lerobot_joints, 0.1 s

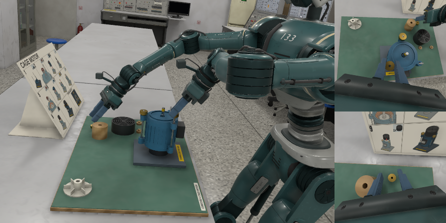R joints 80 31 -108 65 -112 32 36, 679 -204 63, 59 15 -79, 25 -97 1, 40. L joints 90 28 -98 127 -128 80 87, 415 30 193, 52 -15 -84, -29 -96 0, 24. Torso joints 431. Base. Camera 571 962 540, -13 -93 -35, -99 10 11
{"right_j1.pos": 80.0, "right_j2.pos": 31.2, "right_j3.pos": -108.1, "right_j4.pos": 64.7, "right_j5.pos": -111.7, "right_j6.pos": 31.6, "right_j7.pos": 36.2, "right_grip.pos": 37, "left_j1.pos": 90.1, "left_j2.pos": 28.4, "left_j3.pos": -98.2, "left_j4.pos": 126.8, "left_j5.pos": -127.9, "left_j6.pos": 80.3, "left_j7.pos": 86.9, "left_grip.pos": 22, "t1.pos": 431.0, "forward.pos": 0.0, "left.pos": 0.0, "turn_left.pos": 0.0}

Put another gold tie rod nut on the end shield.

{"right_j1.pos": 80.0, "right_j2.pos": 31.2, "right_j3.pos": -108.1, "right_j4.pos": 64.7, "right_j5.pos": -111.7, "right_j6.pos": 31.6, "right_j7.pos": 36.2, "right_grip.pos": 37, "left_j1.pos": 89.5, "left_j2.pos": 28.4, "left_j3.pos": -98.6, "left_j4.pos": 126.7, "left_j5.pos": -128.8, "left_j6.pos": 80.1, "left_j7.pos": 87.0, "left_grip.pos": 9, "t1.pos": 431.1, "forward.pos": 0.0, "left.pos": 0.1, "turn_left.pos": 0.0}
